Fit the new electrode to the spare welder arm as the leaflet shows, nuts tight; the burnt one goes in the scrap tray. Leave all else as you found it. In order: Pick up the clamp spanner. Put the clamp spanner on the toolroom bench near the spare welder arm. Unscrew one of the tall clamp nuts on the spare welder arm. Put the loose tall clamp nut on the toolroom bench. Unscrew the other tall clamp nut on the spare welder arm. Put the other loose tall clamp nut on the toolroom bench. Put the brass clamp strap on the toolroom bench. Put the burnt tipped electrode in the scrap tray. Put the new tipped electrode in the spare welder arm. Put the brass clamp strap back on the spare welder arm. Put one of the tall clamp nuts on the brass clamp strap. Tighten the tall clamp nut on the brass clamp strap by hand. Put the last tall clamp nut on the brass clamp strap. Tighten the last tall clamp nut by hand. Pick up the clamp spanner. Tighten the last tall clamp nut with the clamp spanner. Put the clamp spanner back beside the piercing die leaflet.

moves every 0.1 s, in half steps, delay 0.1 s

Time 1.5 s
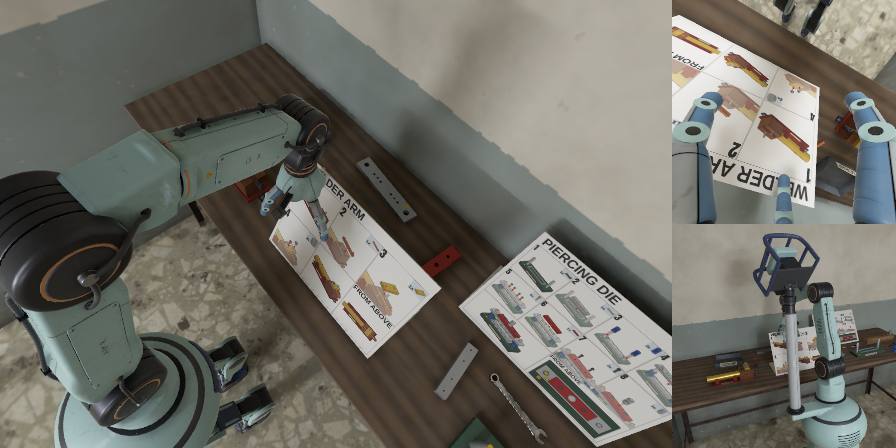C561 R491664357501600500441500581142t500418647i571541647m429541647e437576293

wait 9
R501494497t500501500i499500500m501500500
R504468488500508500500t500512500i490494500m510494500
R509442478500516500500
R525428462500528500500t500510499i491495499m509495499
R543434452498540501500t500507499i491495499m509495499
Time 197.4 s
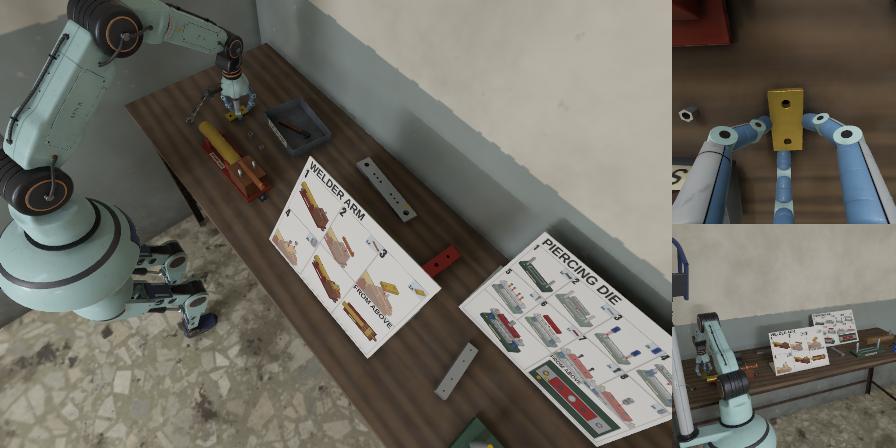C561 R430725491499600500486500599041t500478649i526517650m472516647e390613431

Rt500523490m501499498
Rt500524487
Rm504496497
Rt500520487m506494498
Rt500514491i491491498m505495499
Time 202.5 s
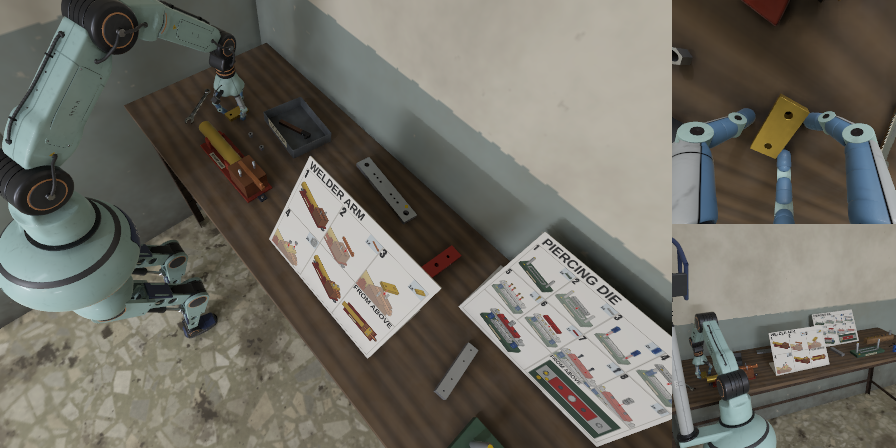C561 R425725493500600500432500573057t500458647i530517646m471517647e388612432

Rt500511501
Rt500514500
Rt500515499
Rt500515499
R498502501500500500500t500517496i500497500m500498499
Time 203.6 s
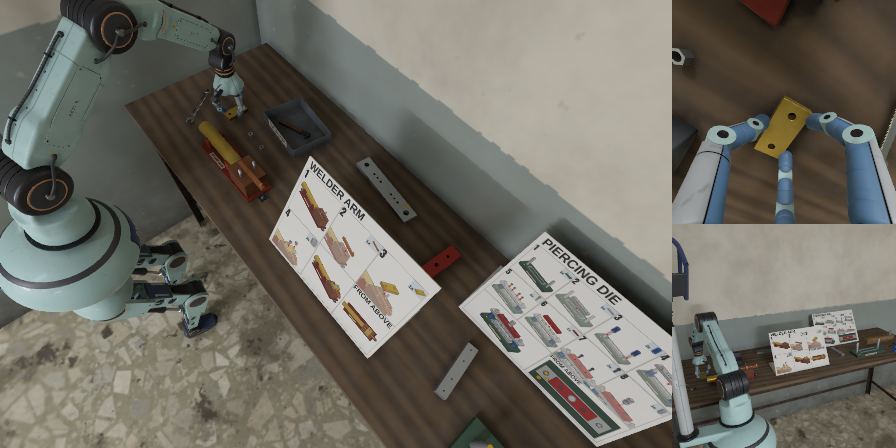C561 R425725493501600500432501574049t500473650i530519647m470519647e387612432

R502484499
R502476499
R500476500
R498484501
hold
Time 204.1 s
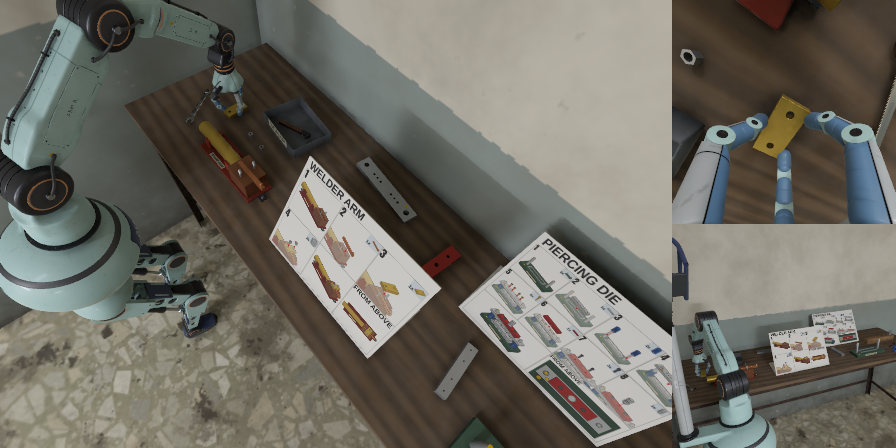C561 R425721493500600500432500574049t500471651i530517647m471517647e387610431

hold
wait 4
R504476492
R506454485
R506442481
R506438479
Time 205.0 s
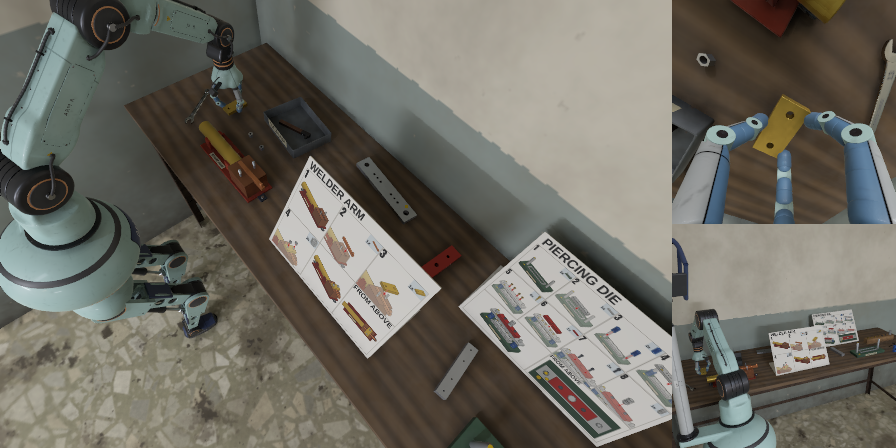C561 R426714491500600500432500574049t500471651i530517647m471517647e385605427

R508436474
R510438467498500501500
R513446451
R517456437
R521472423499502498500
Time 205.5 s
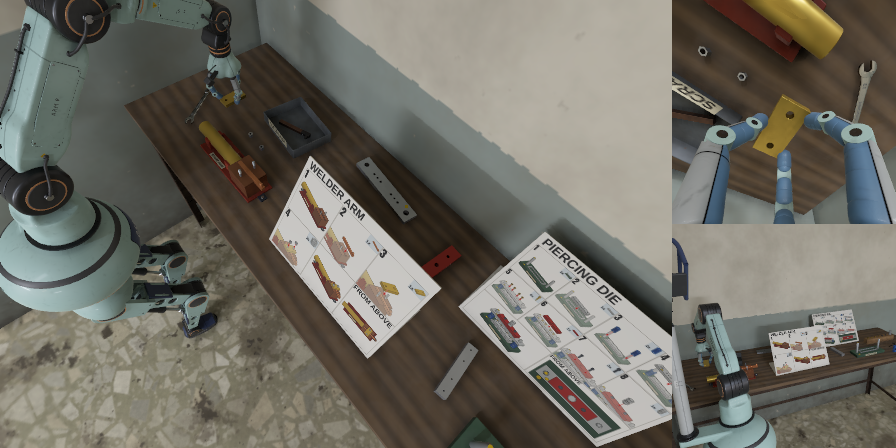C561 R429699481500600500432500574049t500471651i530517647m471517647e383595417

R524486414
R525494410498502501500
R525496411498502501500
R525498410
R525496411497502499500
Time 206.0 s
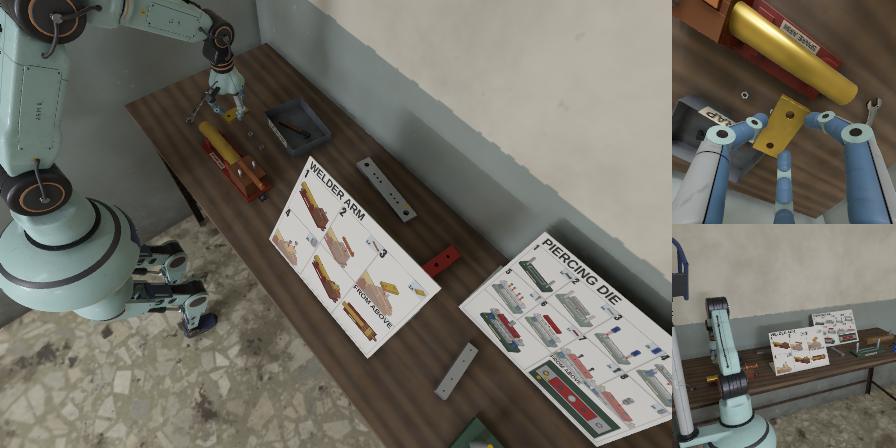C561 R435696460501600500434500575049t500471651i530517647m471517647e382589407

R525496411
R525498410498502501500
R523498410
R525496410497502499500
R524496414499502498500
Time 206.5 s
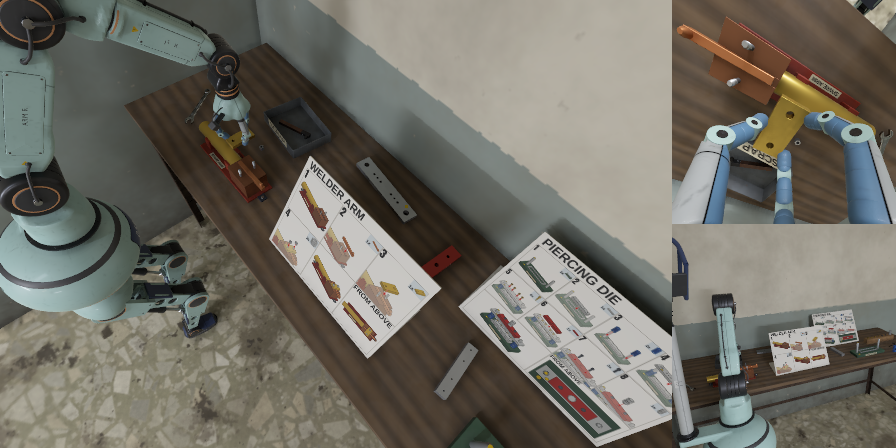C561 R441696435501600499435501576049t500471651i530517647m471517647e381584396

R522498421
R516508442
R509518465
R502516487
R501504497497502499500
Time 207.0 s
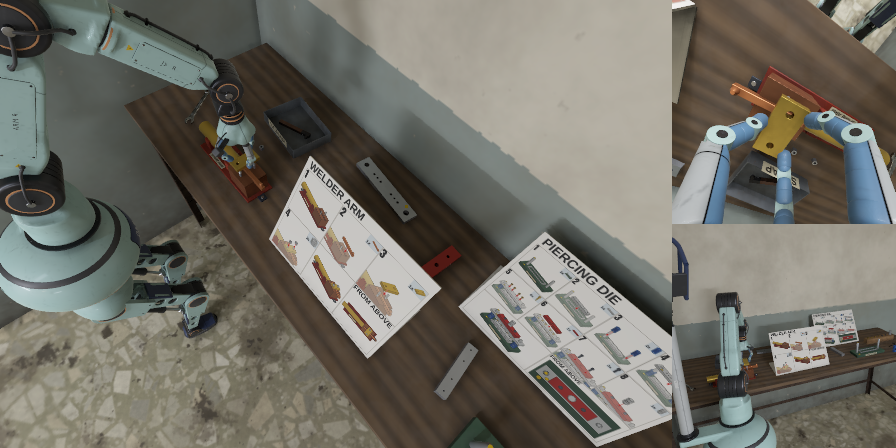C561 R447698417501600499435501576049t500471651i530517647m471517647e382583391

R500498500
hold
hold
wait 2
R501500502
R501506502
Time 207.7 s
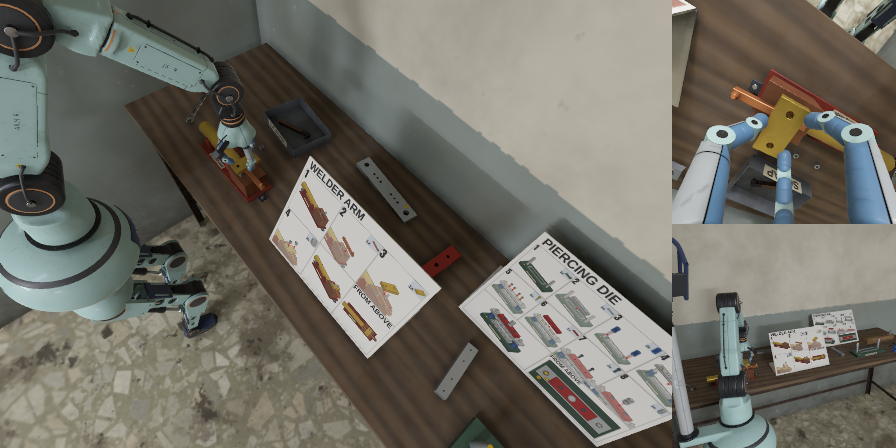C561 R447698417502600499436502577049t500471651i530517647m471517647e382583391

R499510503
R498510501
R500508500
R500510500
R500510500
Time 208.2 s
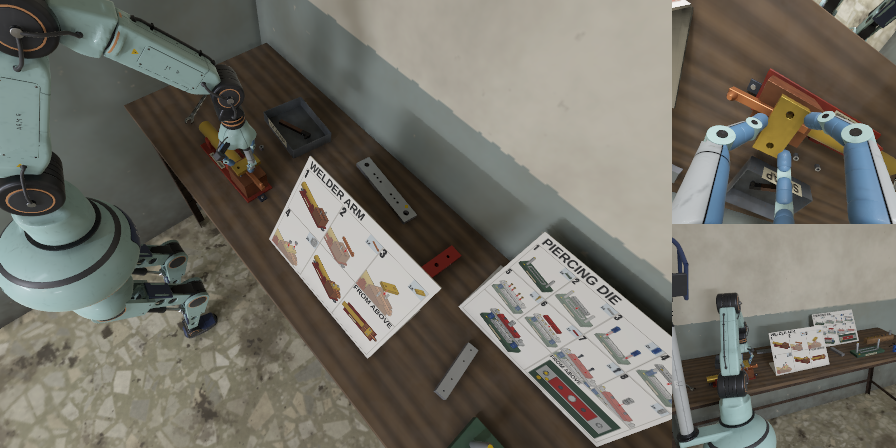C561 R447701417502600499436502577049t500471651i530517647m471517647e383584391

R499510498
R499508498
R500508500
R500510500
R500510500
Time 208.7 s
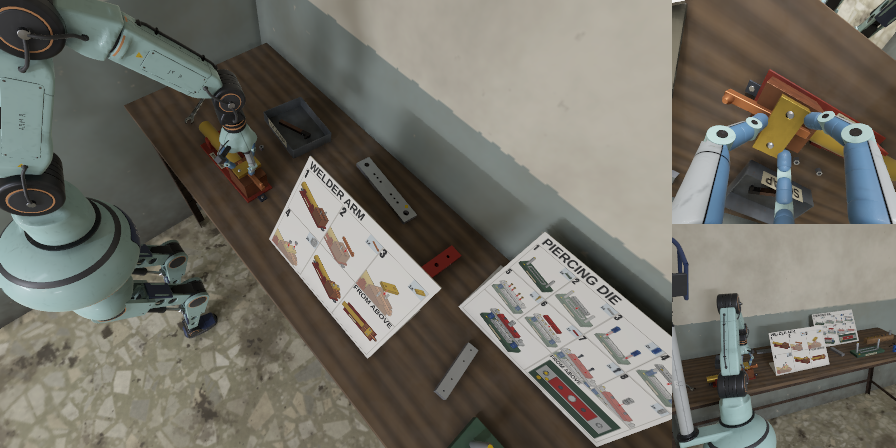C561 R447704417502600499436502577049t500471651i530517647m471517647e385585392

R500508500
hold
hold
R498500501t500513497i500500499m500499500
Rt500505499i499500500m500499500
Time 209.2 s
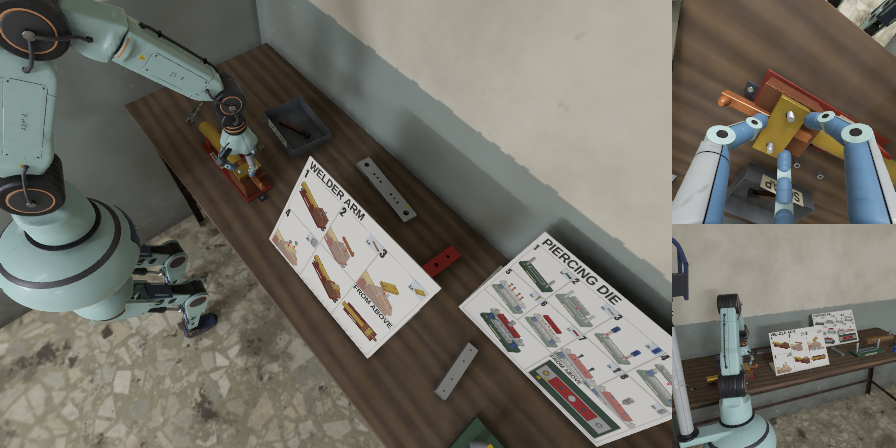C561 R447706417502600498436502577049t500471651i530517647m471517647e385585393

R500500500t500499500i501500500m499500500
Rt500496500i503500500m497500500
Rt500494499i505501500m495501500
Rt500481496i514506500m486506500
Rt500487496i513506499m486506499
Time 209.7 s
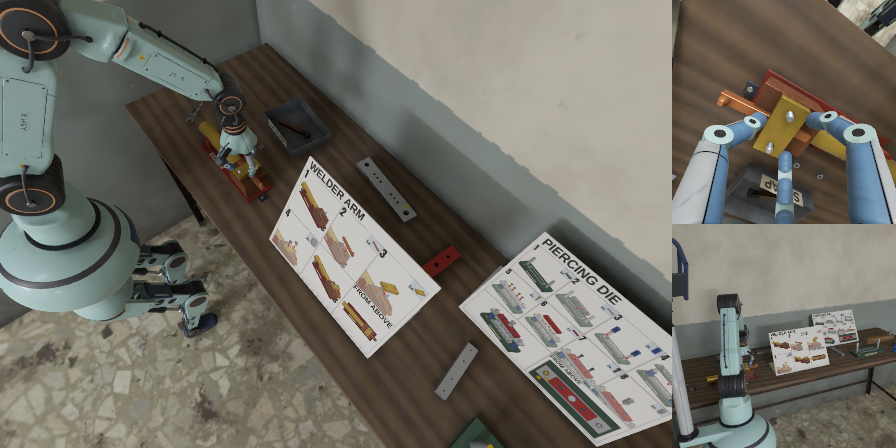C561 R447706417502600498436502577055t500467651i532519647m468520647e385586393

Rt500494497i506503499m493503499
Rt500503499i498499500m501499500
Ri493496500m507496500
Rt500503500m507496500
hold
